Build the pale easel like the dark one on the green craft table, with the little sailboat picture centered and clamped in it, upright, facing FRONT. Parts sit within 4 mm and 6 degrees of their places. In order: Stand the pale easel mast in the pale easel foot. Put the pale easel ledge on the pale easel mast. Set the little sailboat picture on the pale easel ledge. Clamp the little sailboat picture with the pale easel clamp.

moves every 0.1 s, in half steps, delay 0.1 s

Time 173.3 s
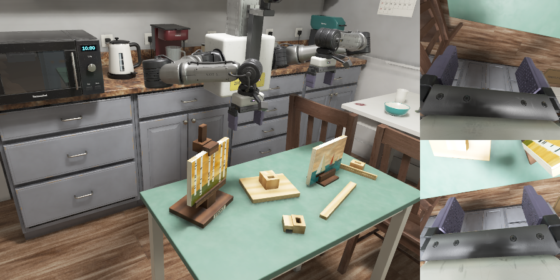C525 R536599500500600500414500450094e460564528 L617581568500600500414500450094e675547625

hold
B500498495
B500494484
B500487468
B500481452
B501476440
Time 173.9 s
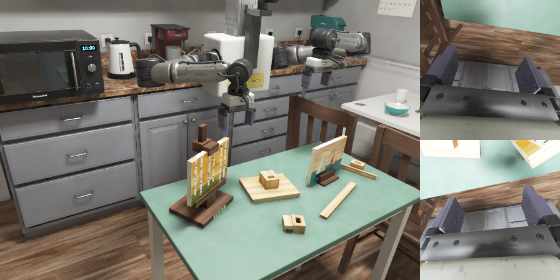C525 R515599499500600500409500459094e446564533 L603581558500600500409500459094e668547612

B503473432
B504471428
B505472428
B506474433
B506478441
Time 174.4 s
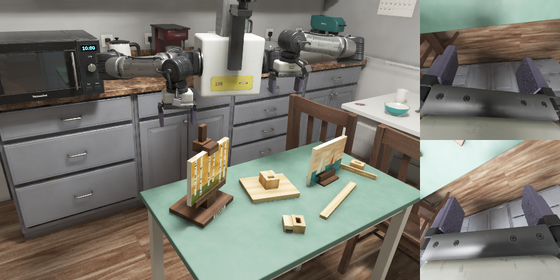C525 R465599502500600500401500483094e407564553 L565581537500600500401500483094e642547574

B506483453
B505489468
B502494485
hold
hold
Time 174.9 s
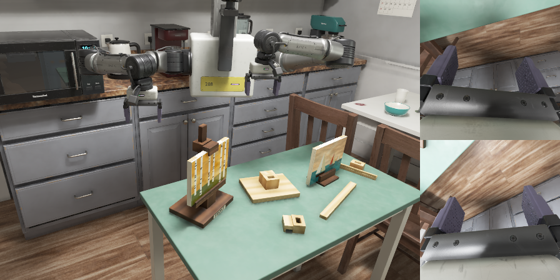C525 R451599505500600500400500491094e394564563 L553581532500600500400500491094e629547559

hold
hold
hold
hold
hold
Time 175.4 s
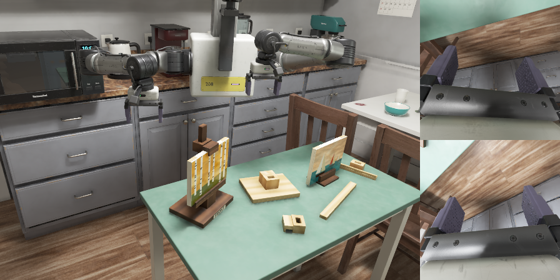C525 R451599505500600500400500491094e394564563 L553581532500600500400500491094e629547560

hold
hold
L532486475500508500460
L562474449500518500460
L582482433500522500460
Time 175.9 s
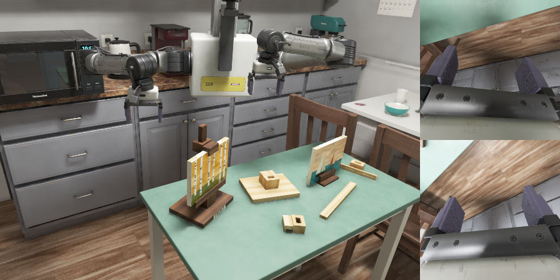C525 R451599505500600500400500491094e394564563 L562578526500600500400500499092e632548561

L584500432500522500500
L585516434500520500460
L585524434499520498468
L582532433499522498500
L581538434499522498500e516522508
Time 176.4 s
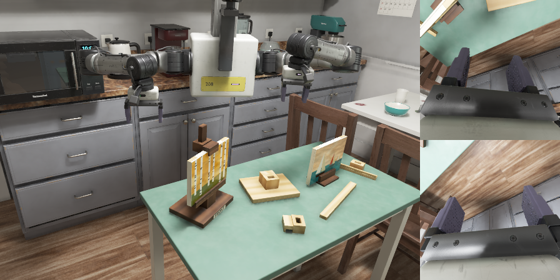C525 R451599505500600500400500491094e394564563 L582582510500600500401500516051e639555565

L578546437500522500500e512520506
L576552438500520500500
L574558439499520498500
L571562442499522498500
L567572446499522498500
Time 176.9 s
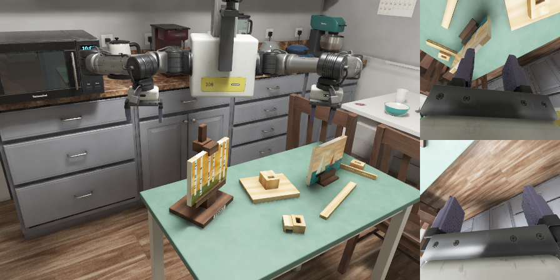C525 R451599505500600500400500491094e394564563 L602595494500600501406500535046e641562565

L559578449497522500500
L554584453498522501500
L549590459500522500500
L543596464499520498500e486536488
L535600470499520498500
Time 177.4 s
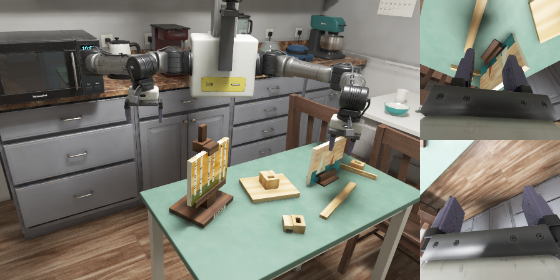C525 R451599505500600500400500491094e394564563 L617620482500600501416500554046e639572561

L527604476499522498500
L519608482498522501500
L509606488498518501500
L504596495499514498500
L500558497499510498500
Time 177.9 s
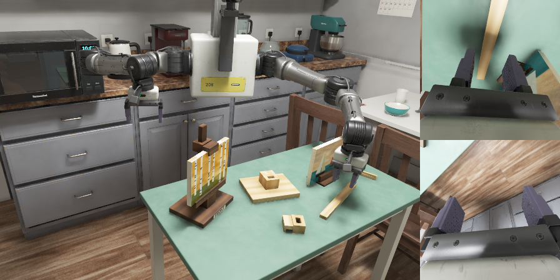C525 R451599505500600500400500491094e394564563 L621644479500600500425500566046e634586559

L499520498
hold
L500500500
L501504502
L500524503
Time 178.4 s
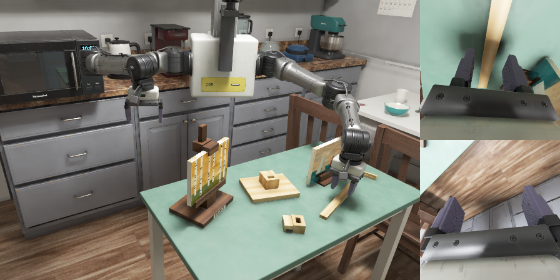C525 R451599505500600500400500491094e394564563 L621647479500600500426500568046e633587559

L498542501
L498550501e488520497
L499542498500500500467e485514494
L500528500
L500516500
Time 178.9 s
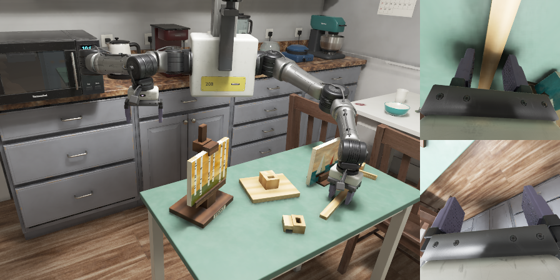C525 R451599505500600500400500491094e394564563 L621657479500600500426500568046e631592558

hold
L500504500
hold
hold
hold
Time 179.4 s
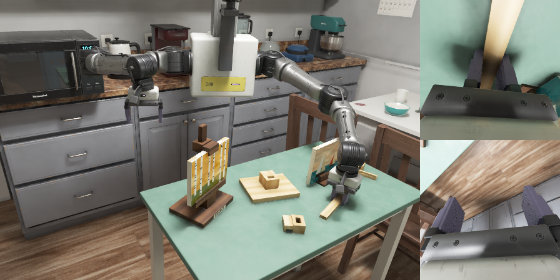C525 R451599505500600500400500491094e394564563 L621658479500600500426500568023e630592558

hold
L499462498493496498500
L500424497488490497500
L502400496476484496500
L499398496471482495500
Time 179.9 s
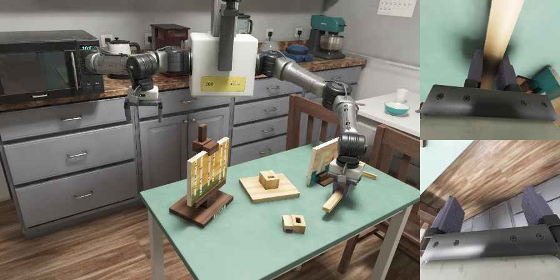C525 R451599505500600500400500491094e394564563 L621646479503600491422508562023e637586561

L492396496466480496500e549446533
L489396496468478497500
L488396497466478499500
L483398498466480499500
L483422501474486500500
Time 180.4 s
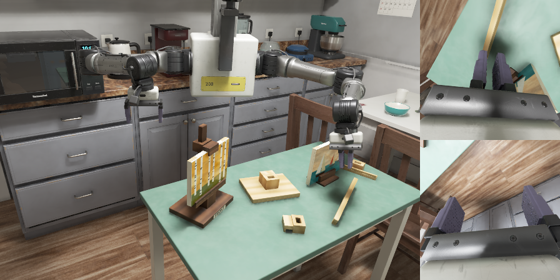C525 R451599505500600500400500491094e394564563 L617616478511591460412528539013e648574569

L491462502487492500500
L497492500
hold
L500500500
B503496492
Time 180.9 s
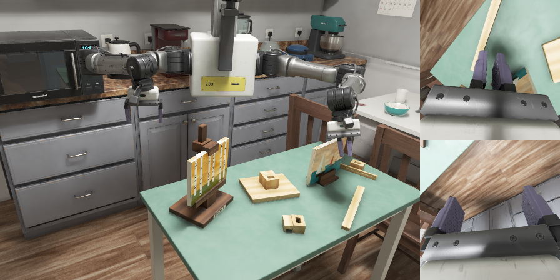C525 R451599505500600500400500491094e394564563 L617614478512590458411529536013e648573570

B507486476
B511475457
B516468444
B519467441
B517471448
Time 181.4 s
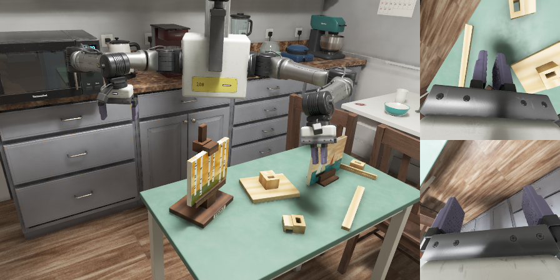C525 R419599510500600500400500506094e372564576 L579614458505590456418529550013e625573545

B513480463
B506491482
hold
hold
hold
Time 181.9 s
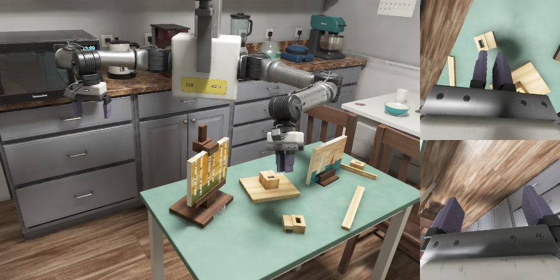C525 R407600514500600500401500513094e363564582 L563614451503590456422529555013e613573534

hold
hold
hold
hold
hold
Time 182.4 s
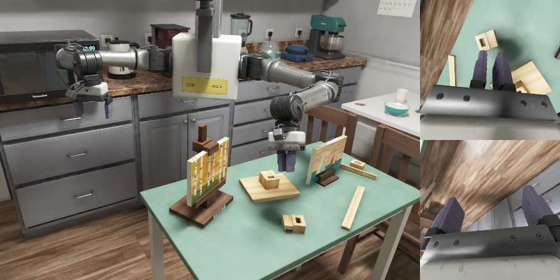C525 R406599514500600500401500513094e363564582 L562614451502590456422529555013e613573535

hold
L543512512512498499533
L587524524522496496500
L612530530528496496500
L607532530528496496500
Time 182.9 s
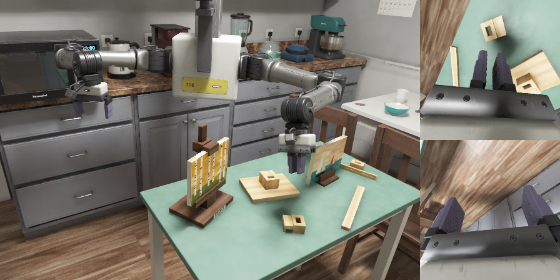C525 R406599514500600500401500513094e363564582 L576617455505595468421523557018e619574539

L605532530528496496500
L602532530526496495500e527500522
L602534530528494493500
L605536530528494493500
L602540530528496496500
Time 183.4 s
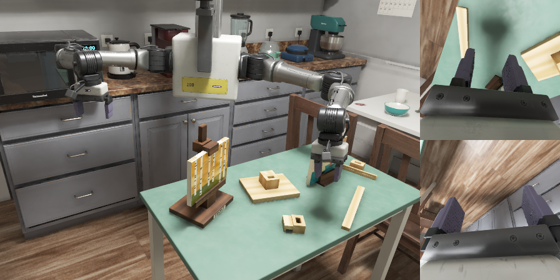C525 R406599514500600500401500513094e363564582 L606627464510599495419511558046e625575544

R498500501 L600542531528496496500
L598546528526494495500
L592552527526494495500
L573564522523496494500
L552568515521498494500
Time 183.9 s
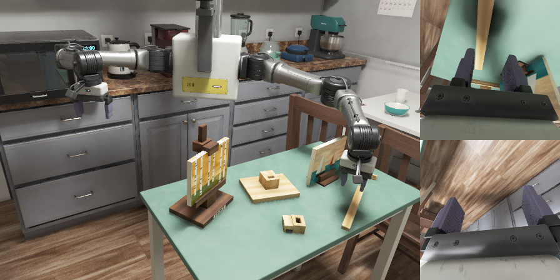C525 R406599514500600500401500513094e363564582 L627640471512598516417501556046e625581544

L526548508
hold
hold
hold
L500500500
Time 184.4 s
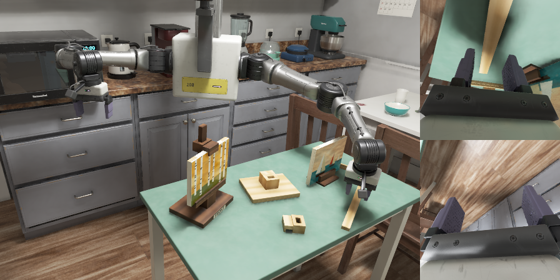C525 R406599514500600500401500513094e363564582 L631646472514597521417500555046e622584542

L500504500
L500524500e493504491
L500544500
L500550500
L501542502500498500467
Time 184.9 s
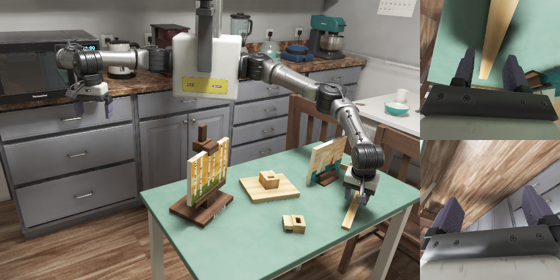C525 R406599514500600500401500513094e363564582 L631654472514597521417500555046e620587541

L500528500
L499516498500500500500
hold
hold
hold
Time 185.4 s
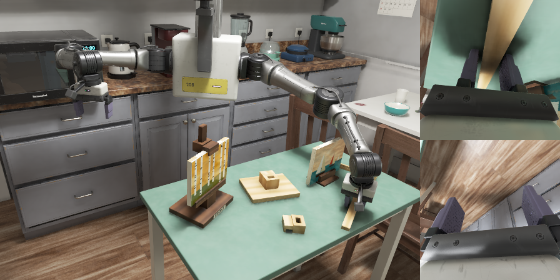C525 R406599514500600500401500513094e363564582 L631657472514597522416500555024e619589540

L502500499
hold
L500500500
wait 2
L498476501
L497450502
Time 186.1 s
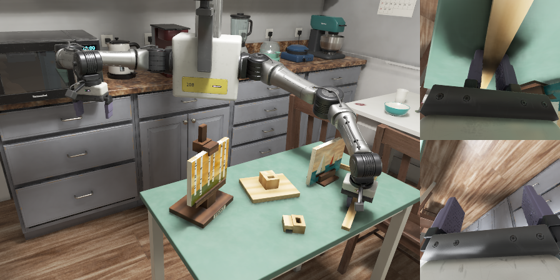C525 R406599514500600500401500513094e363564582 L631656472514597522416500555023e619589540

L495430509
L491430515
L491454512
hold
L497498500
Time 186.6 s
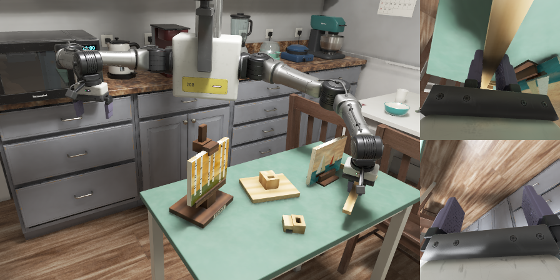C525 R406599514500600500401500513094e363564582 L629643474514597522417500555023e625582544

hold
hold
hold
hold
L502500499
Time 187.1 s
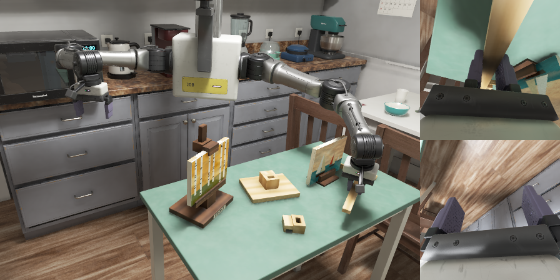C525 R406599514500600500401500513094e363564582 L629643474514597522416500555023e625582544

hold
hold
hold
R500496500 L500496500
R500488500e500488500 L500488500e499482498
R500474500e500474500 L500474500e499468498
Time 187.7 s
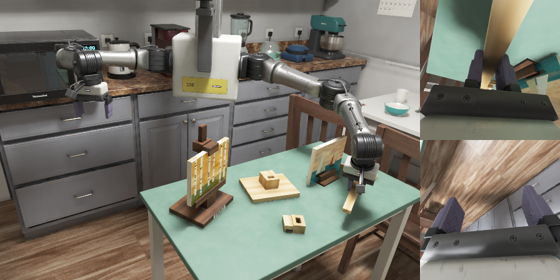C525 R406597514500600500401500513094e363563582 L629641474514597522416500555023e625581544

R502460499e500460500 L499460498e499456498
R500452500e500452500 L500452500e500452500
R500442500e502448499 L500442500e500448500
R500440500e502448499 L500440500e501448502
R502448499e502452499 L500448500e500452500
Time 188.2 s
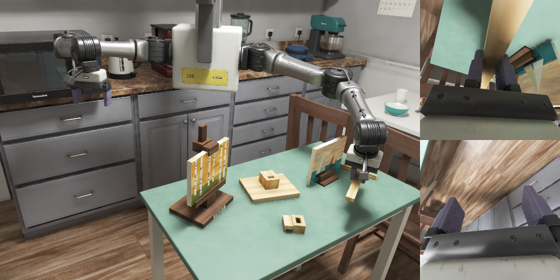C525 R406584514500600500401500513094e363551582 L629627474514597522417500555023e625568544

R500454500e500452500 L500452500e500452500
R500456500e500454500 L501456502e499454498
R500454500e500454500 L502454499e499454498
R500456500e500454500 L502454499e499454498
R500454500e500454500 L500452500e500454500
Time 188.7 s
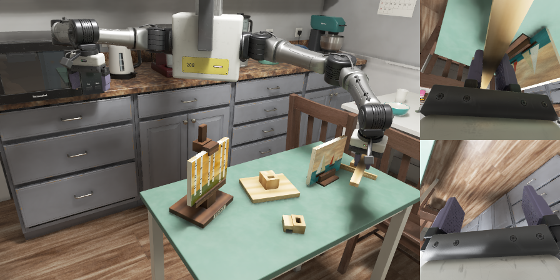C525 R406572514500600500401500513094e363538582 L629615474514597522416500555023e625556544

R500454500e500454500 L498454501e500454500
R500456500e500454500 L500456500e499454498
R500464500e498456501 L500464500e498456497
R500478500e498468501 L500476500e499470496
R500492500
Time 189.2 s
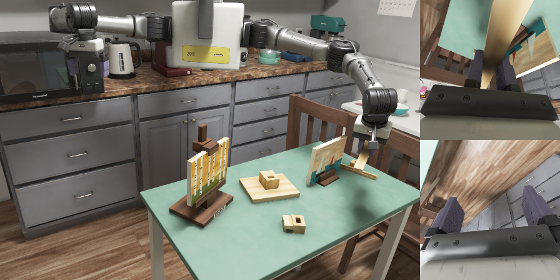C525 R406563514500600500401500513094e363527582 L629606474514597522416500555023e625545544

hold
hold
hold
R500498500
L500494500497498500500
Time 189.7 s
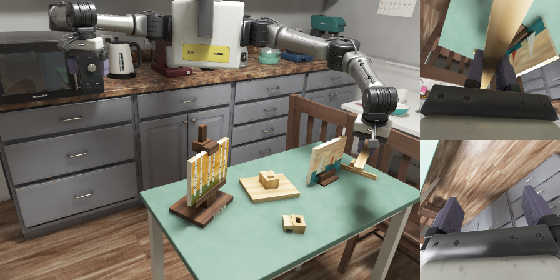C525 R406563514500600500401500513094e363527582 L629606474514597522416500555023e625545544

L494470499486494495500
L487448500474488492500
L475440504467486493500
L465448507467484493500
L453456511467484493500
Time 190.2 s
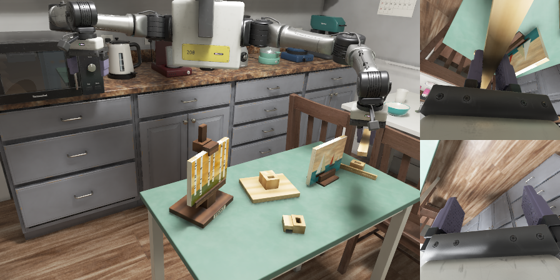C525 R406563514500600500401500513094e363527582 L623594475520598499411518543023e634540553

L447462513466486496500
L445468515465486497500
L444474516465486497500
L441480515466486499500
L439484517467486500500e511492514
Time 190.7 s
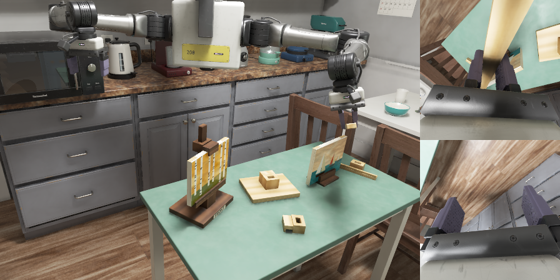C525 R406563514500600500401500513094e363527582 L610587478524593474408531525023e640539561

L438488515466486501500e506494511
L438490515464486503500
L438496518465488504500
L436498519465488504500
L438502518464488505500
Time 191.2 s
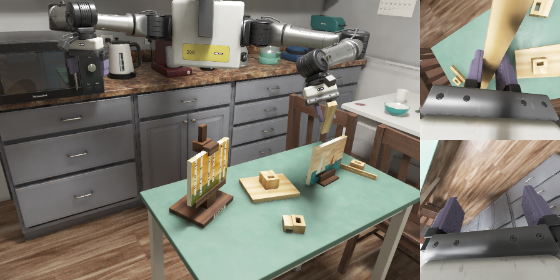C525 R406563514500600500401500513094e363527582 L592585483527580446406533501023e640539562

L437504516464490505500
L438508518465490507500
L438512518466492509500
L441518518465492510500
L442522517465492510500
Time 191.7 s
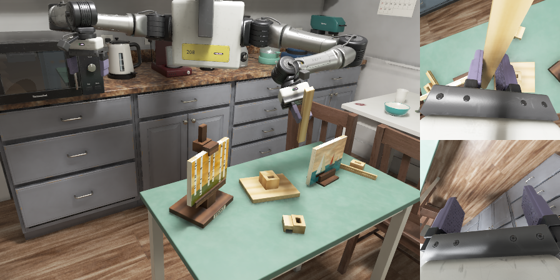C525 R406563514500600500401500513094e363527582 L577588487528563427404526485023e637545557

L445528515465494510500e471532469
L447532513465496510500
L454538513465496510500
L461546512464496513500
L471552508464498513500
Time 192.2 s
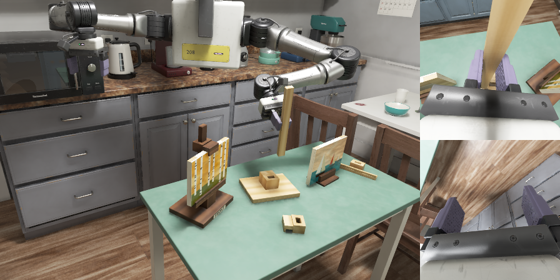C525 R406563514500600500401500513094e363527582 L565597491527539412404510475023e629557551

L479556506466500511500
L490560503476500508500e480544498
L496558501488500504500e482532496
L499534498
L502512499
